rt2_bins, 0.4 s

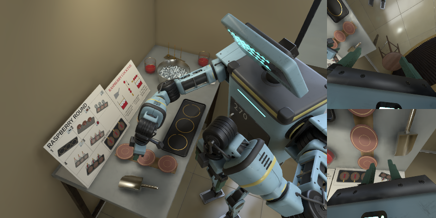R 585 -141 991, 23 -13 -96, 45 89 -1, 36. L 440 180 1248, 0 0 -100, 1 100 0, 110. Base. Camera 748 464 1970, -30 -61 -74, -90 44 1

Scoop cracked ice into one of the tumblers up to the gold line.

0 128 198 107 123 119 113 172 128 128 128 128 128 128 0 128 128 128
